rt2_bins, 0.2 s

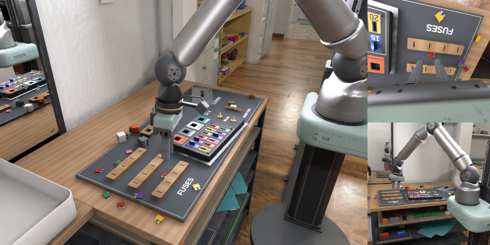R 424 -395 82, 10 -1 -100, 96 25 9, 26. Base. Camera 948 -71 521, -77 -41 -49, -47 88 0

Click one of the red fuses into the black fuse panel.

0 138 125 112 130 139 102 195 128 128 128
